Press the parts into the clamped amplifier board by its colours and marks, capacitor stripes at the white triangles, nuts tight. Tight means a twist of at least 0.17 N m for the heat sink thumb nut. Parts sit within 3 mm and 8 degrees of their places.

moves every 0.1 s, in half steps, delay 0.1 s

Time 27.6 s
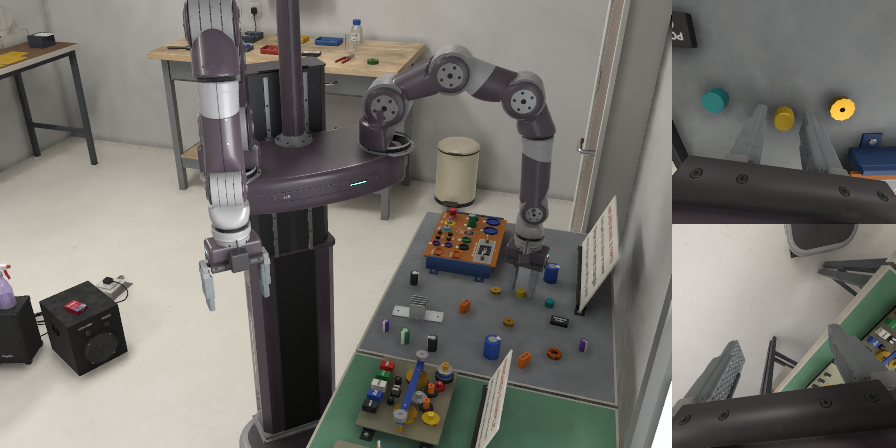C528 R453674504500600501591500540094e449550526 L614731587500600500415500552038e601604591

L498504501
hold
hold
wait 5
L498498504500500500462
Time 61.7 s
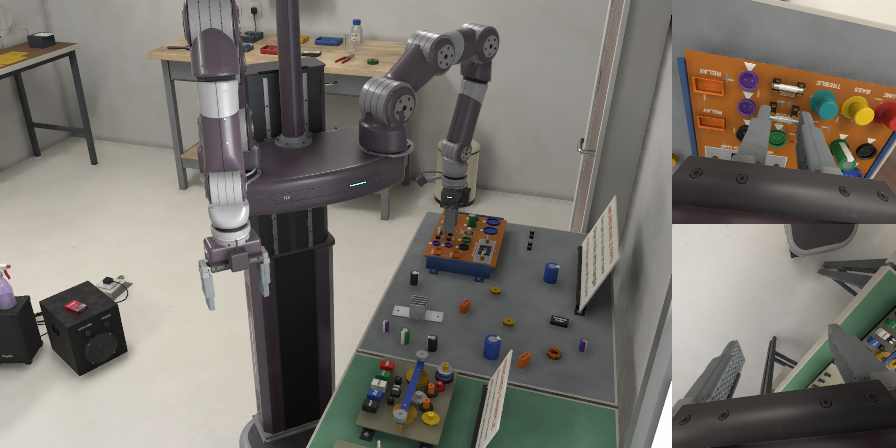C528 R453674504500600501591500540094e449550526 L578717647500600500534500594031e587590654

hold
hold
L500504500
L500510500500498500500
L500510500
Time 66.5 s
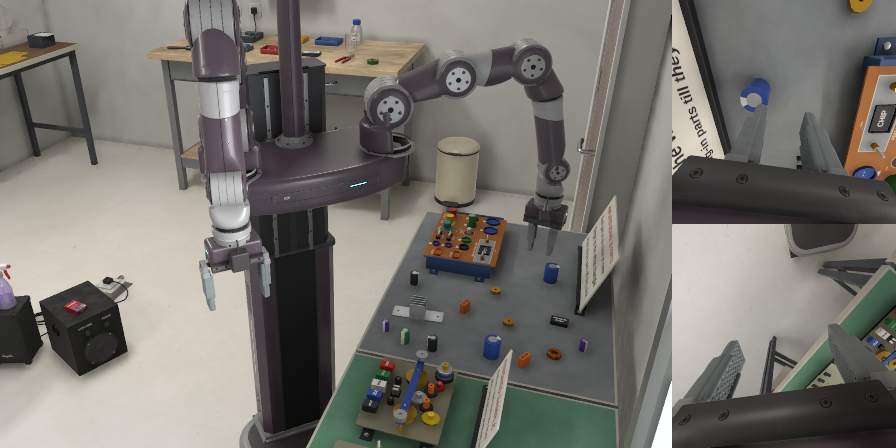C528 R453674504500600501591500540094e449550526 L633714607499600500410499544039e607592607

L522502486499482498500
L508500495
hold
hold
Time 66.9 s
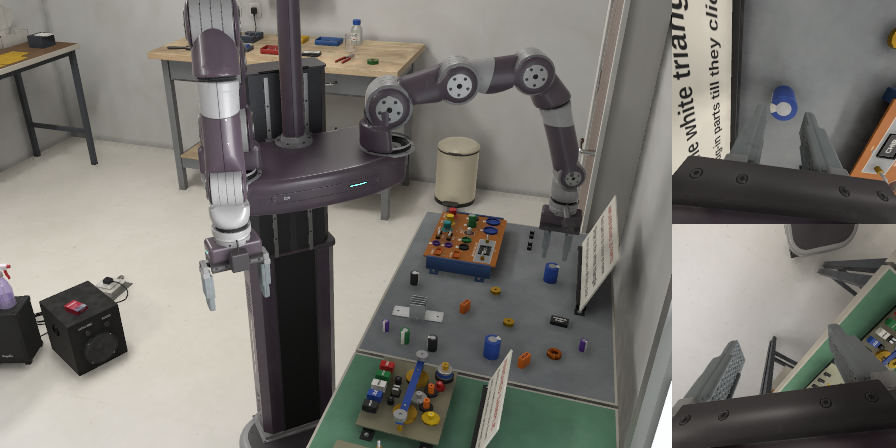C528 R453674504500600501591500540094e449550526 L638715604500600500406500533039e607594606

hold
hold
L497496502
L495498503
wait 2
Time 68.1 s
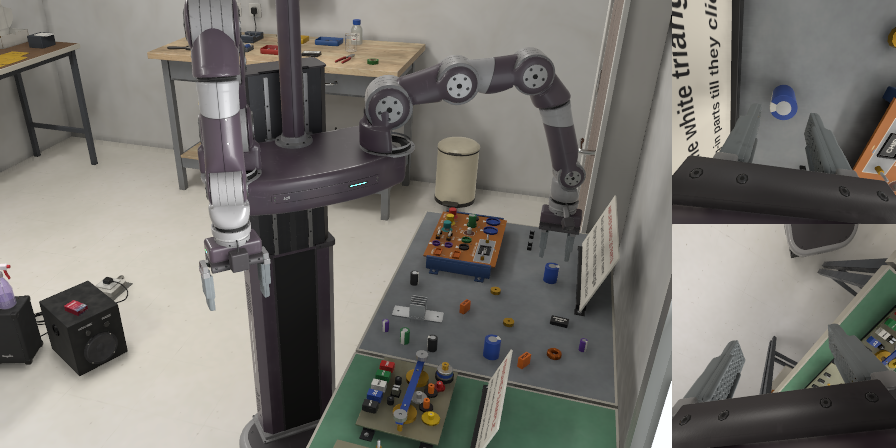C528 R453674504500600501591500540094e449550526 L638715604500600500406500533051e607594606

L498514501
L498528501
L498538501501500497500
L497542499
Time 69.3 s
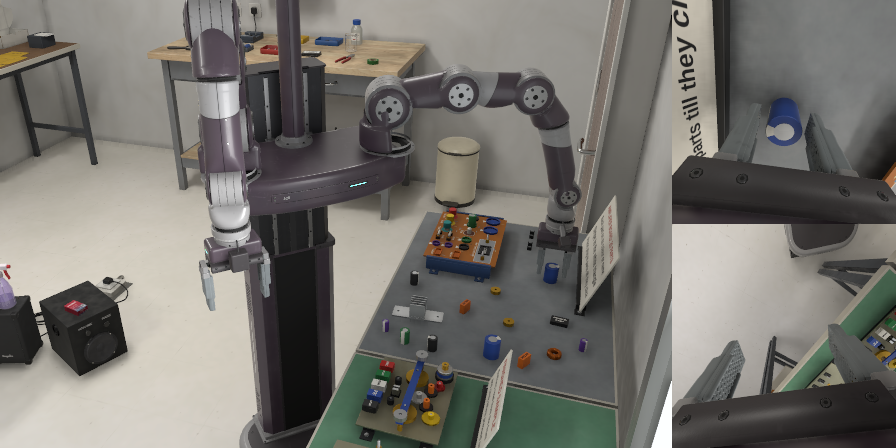C528 R453674504500600501591500540094e449550526 L638727604500600500406500533034e609605606

hold
hold
L497488502
L497476502500502500500
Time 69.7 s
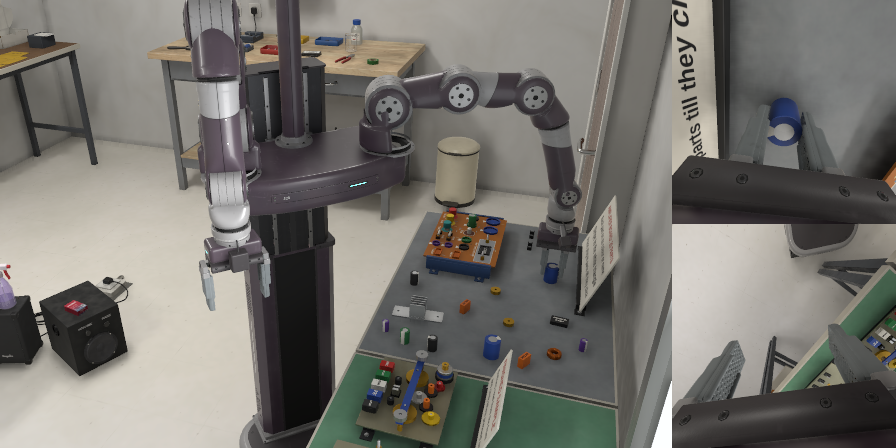C528 R453674504500600501591500540094e449550526 L638726604500600500406500533033e609605606

L494456509500512500500
L490438518500524500500
L485436529498542501500
L481444541498560501500
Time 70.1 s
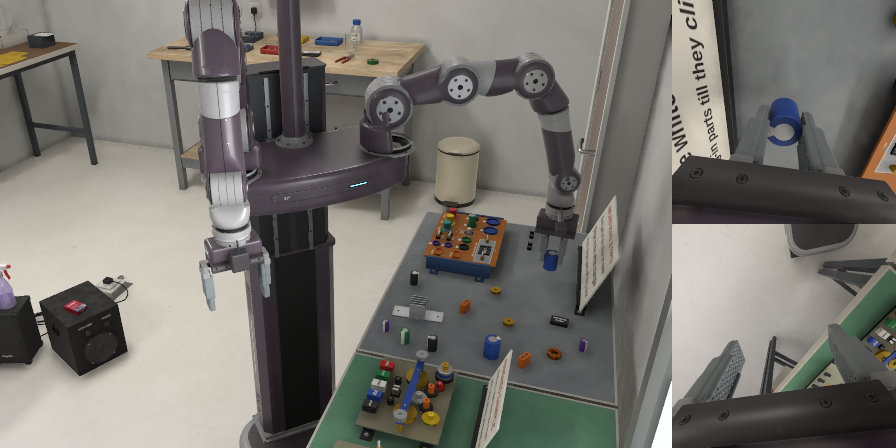C528 R453674504500600501591500540094e449550526 L636715608501600500414501551033e607594609

L478462550501570502500
L478482555501576502500
L476494556500580500500
L476496556500582500500
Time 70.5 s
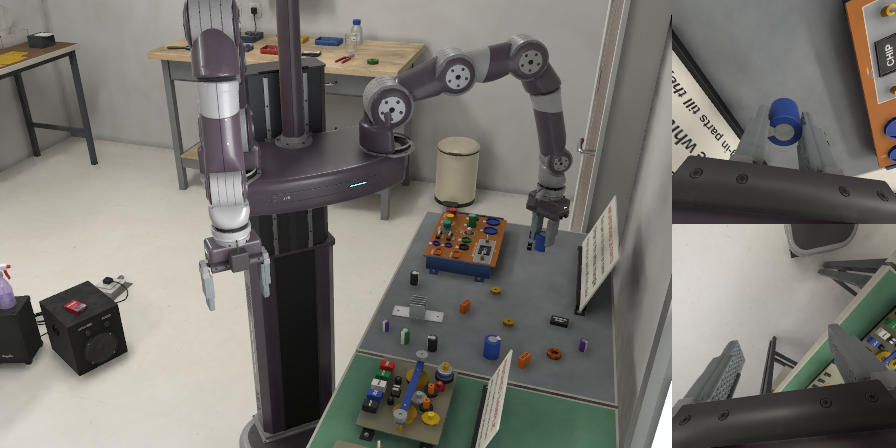C528 R453674504500600501591500540094e449550526 L632711619500600499455501589033e605588617

L476496556502582499500
L475498554502580499500
L475498554501580502500
L476498556501580502500
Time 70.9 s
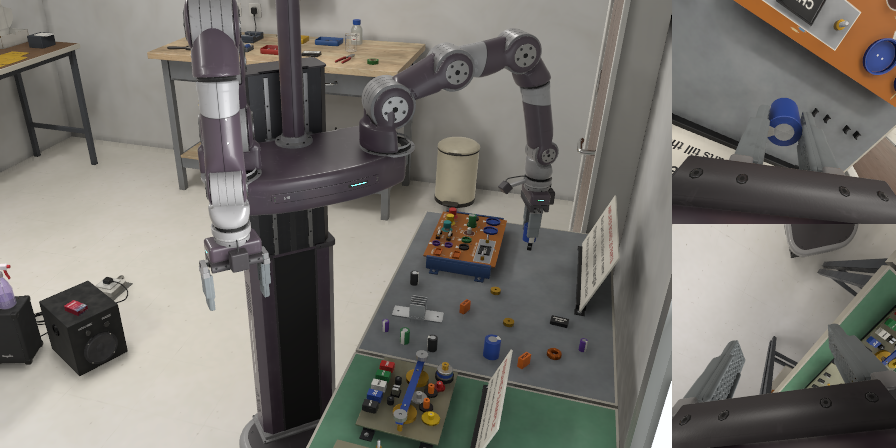C528 R453674504500600501591500540094e449550526 L627710631500600500515500599033e603587626

L478498555500580500500
L477498553502582499500
L475496554502582499500
L475496554500580500500
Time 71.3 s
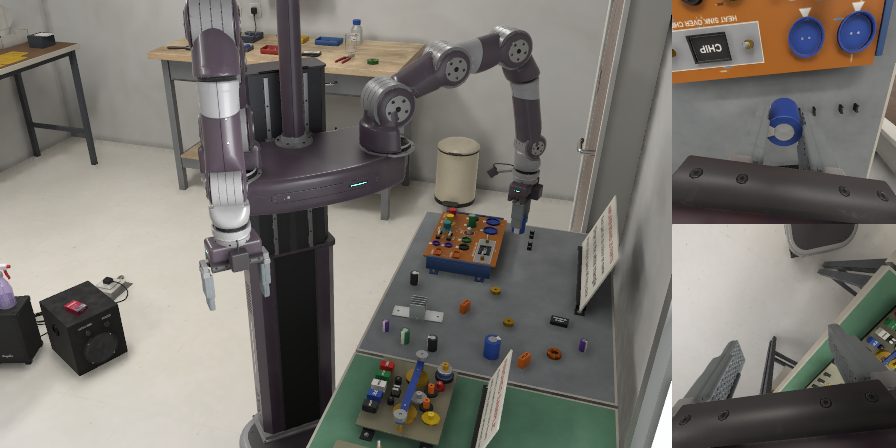C528 R453674504500600501591500540094e449550526 L623710644500600500570500572033e600587636

L475498554500580500500
L476498556502582499500
L478498555503582501500
L478498555501580502500
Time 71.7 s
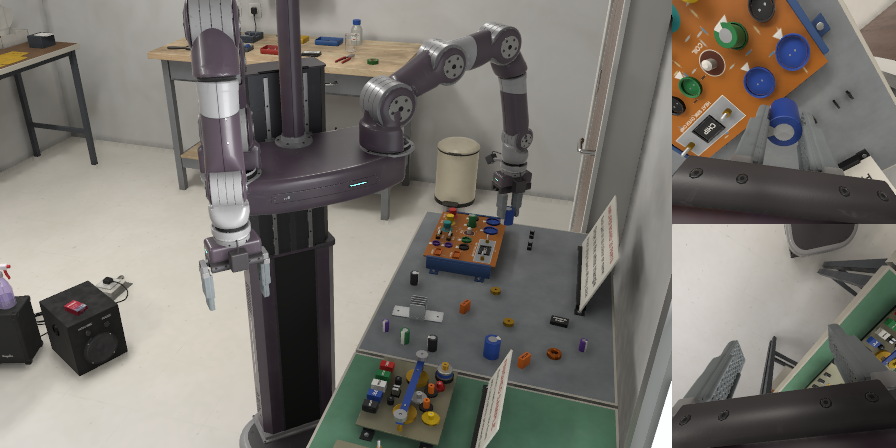C528 R453674504500600501591500540094e449550526 L618710656500600500598500518033e596587644

L478498550500576500500
L480500546502570499500
L483506537502556499500
L489514526500540500500
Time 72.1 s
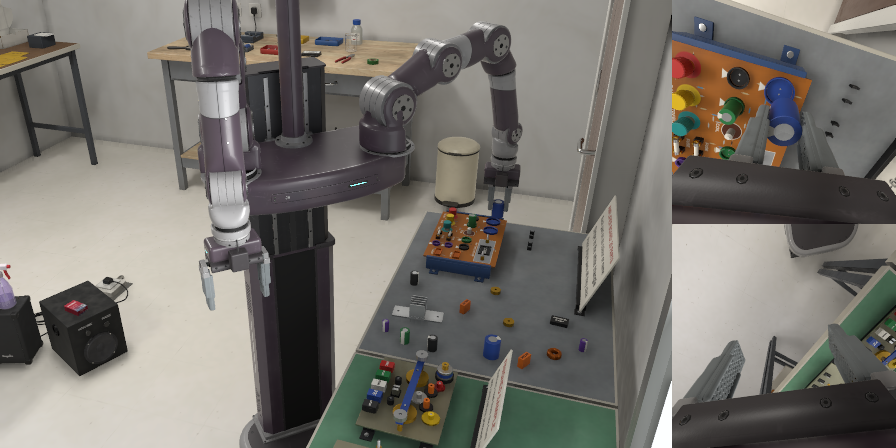C528 R453674504500600501591500540094e449550526 L614711666500600500594500467033e592589651

L493514514500522500500
L498510504500508500500
L497504499
hold
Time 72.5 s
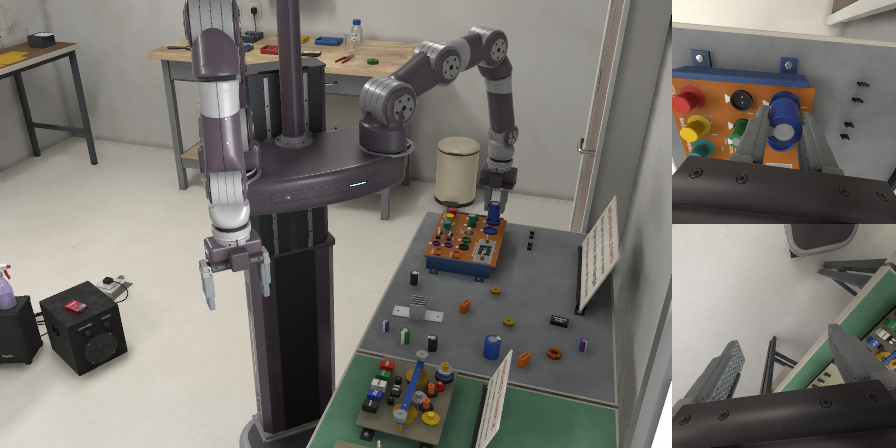C528 R453674504500600501591500540094e449550526 L614714668500600500590500457033e592591653

hold
L500498500
L500498500
L499500498
L499506498
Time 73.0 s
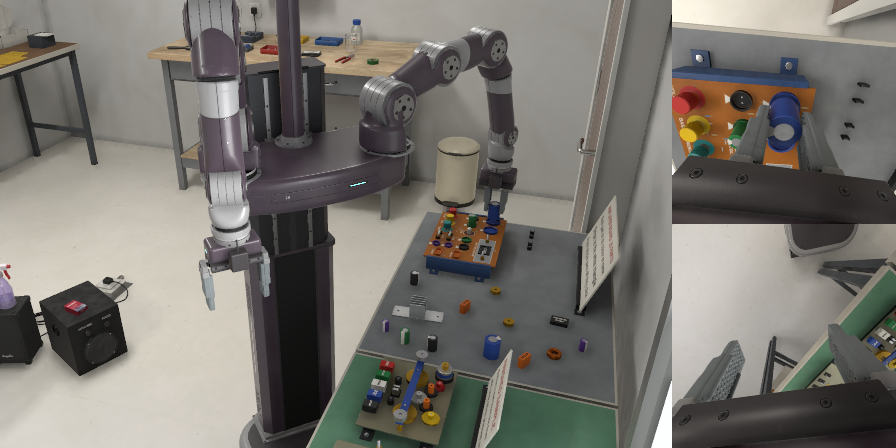C528 R453674504500600501591500540094e449550526 L614714668500600500590500457033e592592653

L499510498502500499500
L499510498
L499508498
L497508499
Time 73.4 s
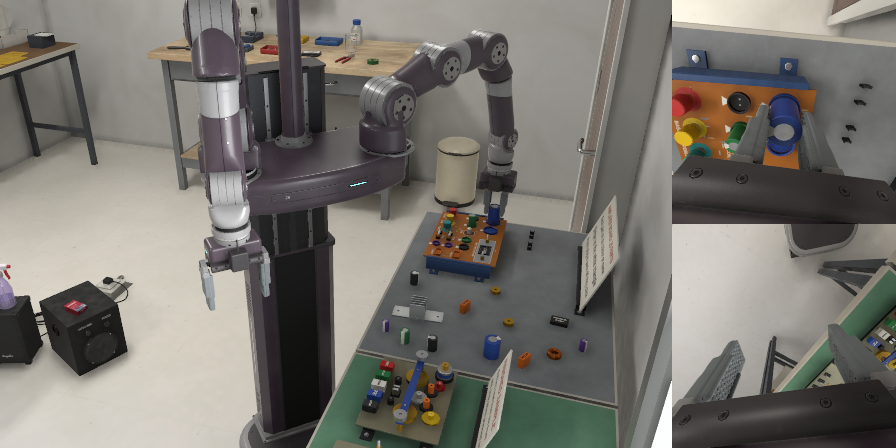C528 R453674504500600501591500540094e449550526 L614717668500600501591500457033e592594653

L497510499
L498514501
L498516501
L498518501
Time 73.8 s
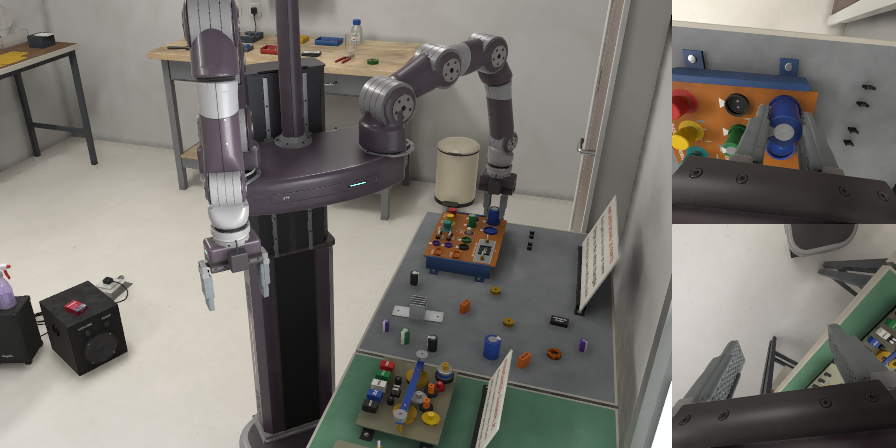C528 R453674504500600501591500540094e449550526 L614718668500600500590500457033e592596654

L498522501
L498524501
L498520501
L498510501
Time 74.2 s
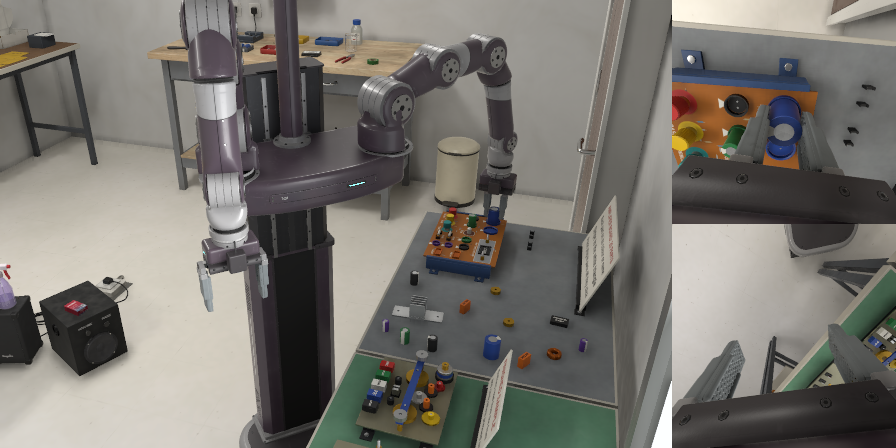C528 R452675504500600501591499540094e449551526 L614718668501600501590500457033e593596653

L498504501
L498502501
hold
hold
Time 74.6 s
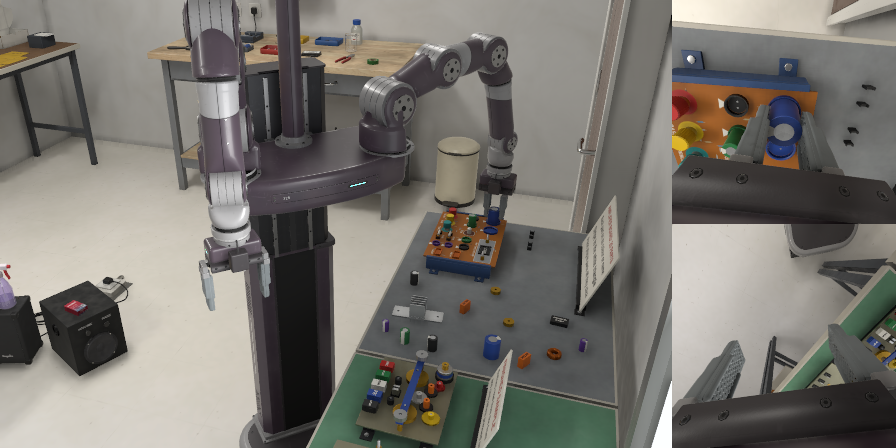C528 R453674504500600501591500540094e449550526 L614718668501600501590500457033e592595653

L498498501500500500500
hold
hold
hold
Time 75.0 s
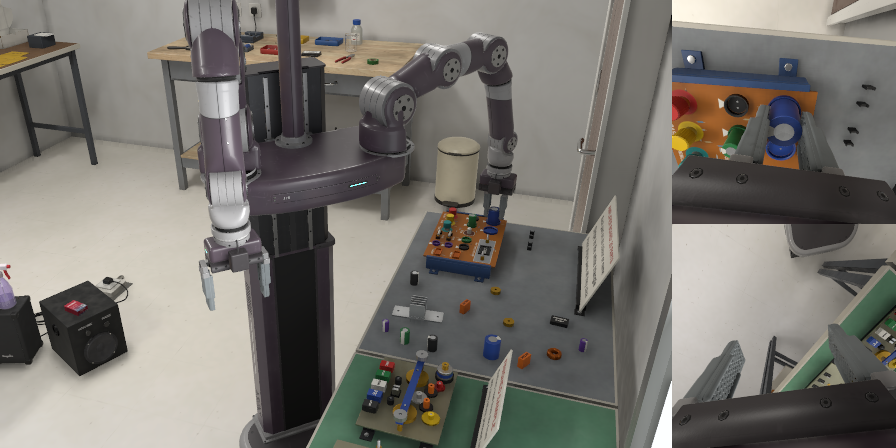C528 R453674504500600501591500540094e449550526 L614718668501600501590500457033e592595653

L497498499
hold
hold
hold
L497498499500500500513
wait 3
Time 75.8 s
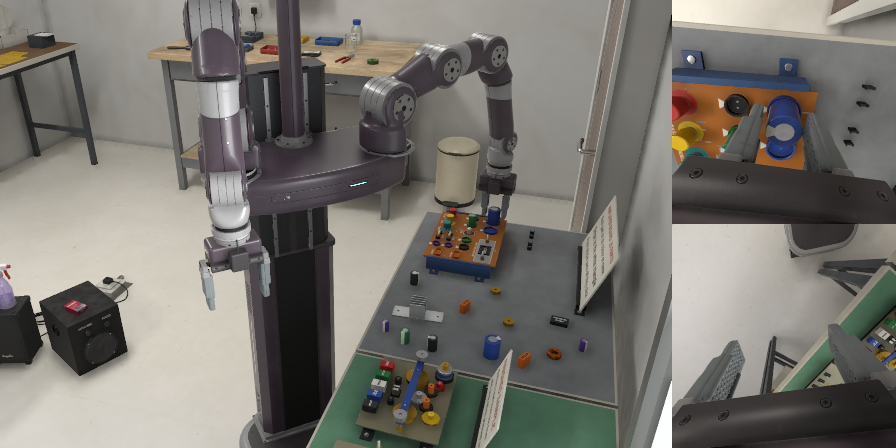C528 R453674504500600501591500540094e449550526 L614718668501600501590500457046e592595653

hold
L500494500
L500486500
L497470499
L496454498
